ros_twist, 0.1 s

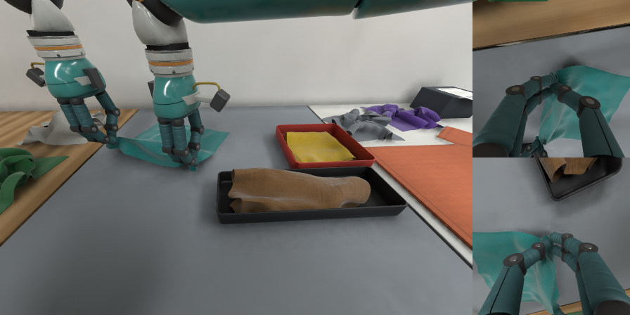R 456 89 49, -1 0 -100, -95 30 1, 0, tips 0 -7 146, 12 6 147, -12 6 147. L 509 277 60, 0 0 -100, 99 -14 0, 0, tips 0 7 146, 12 -4 147, -12 -5 147. Base. Head 0 38. Camera 195 0 248, 79 0 -62, 0 -100 0

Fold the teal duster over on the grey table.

right_twist: {linear: {x: 0.024, y: 0.002, z: 0.123}, angular: {x: 0.00, y: -0.01, z: 0.34}}
right_gripper: {position: 0.000}
right_thumb: {thumb_x: 0.000, thumb_y: 0.000, thumb_z: 0.000}
right_index: {index_x: 0.000, index_y: 0.000, index_z: 0.000}
right_middle: {middle_x: 0.000, middle_y: 0.000, middle_z: 0.000}
left_twist: {linear: {x: -0.030, y: 0.010, z: 0.116}, angular: {x: 0.00, y: -0.06, z: 0.19}}
left_gripper: {position: 0.000}
left_thumb: {thumb_x: 0.000, thumb_y: 0.000, thumb_z: 0.000}
left_index: {index_x: 0.000, index_y: 0.000, index_z: 0.000}
left_middle: {middle_x: 0.000, middle_y: 0.000, middle_z: 0.000}
cmd_vel: {linear: {x: 0.000, y: 0.000}, angular: {z: 0.00}}
head: {pan: 0.00, tilt: 0.00}
